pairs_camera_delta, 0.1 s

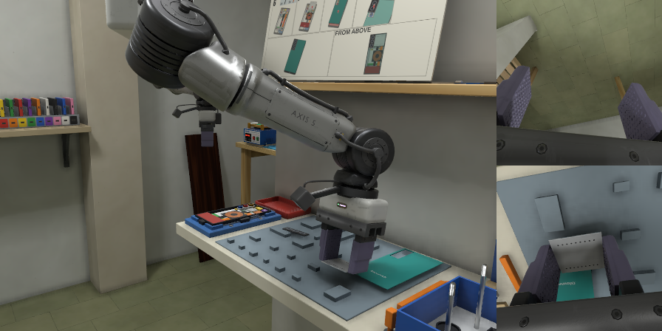R 151 147 639, -14 99 9, -62 -16 77, 47. L -140 -85 1367, -1 98 20, -11 -20 97, 94. Base. Camera 314, 1 -98 -21

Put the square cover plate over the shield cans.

R: position x=-21 y=-16 z=+43 rotation rx=+1.2 ry=+0.2 rz=-1.1 grip=-3 | L: position x=+0 y=+0 z=+1 | base forward=+0 left=+0 turn_left=+0.0
